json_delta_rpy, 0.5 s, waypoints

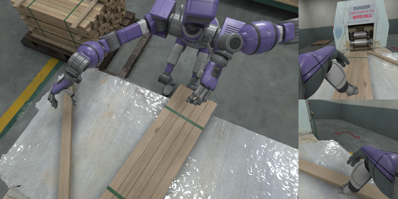R 774 -400 98, 40 19 -90, 56 -83 7, 68, tips 15 5 124, 21 88 125, 4 89 125, -12 89 122. L 572 112 271, 37 -42 -83, -92 -29 -26, 69, tips 15 -5 125, 21 -89 126, 4 -89 125, -12 -89 122. Camera 976 118 948, -41 -18 -90, -41 91 1

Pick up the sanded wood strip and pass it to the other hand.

{"right": {"position": {"x": 16.6, "y": -8.0, "z": -26.0}, "rotation": {"roll": -0.9, "pitch": 0.8, "yaw": -1.3}, "thumb": {"thumb_x": -0.5, "thumb_y": 0.3, "thumb_z": 0.3}, "index": {"index_x": -0.1, "index_y": 0.0, "index_z": 0.3}, "middle": {"middle_x": 0.0, "middle_y": 0.2, "middle_z": 0.0}, "ring": {"ring_x": 0.0, "ring_y": -0.2, "ring_z": 0.0}}, "left": {"position": {"x": 1.7, "y": -3.8, "z": 0.0}, "rotation": {"roll": -0.2, "pitch": -0.1, "yaw": -0.2}, "grip": 0.71, "thumb": {"thumb_x": 0.2, "thumb_y": 0.0, "thumb_z": 0.0}, "index": {"index_x": -0.1, "index_y": 0.1, "index_z": 0.0}, "middle": {"middle_x": 0.0, "middle_y": -0.2, "middle_z": 0.0}, "ring": {"ring_x": -0.1, "ring_y": -0.4, "ring_z": 0.0}}}
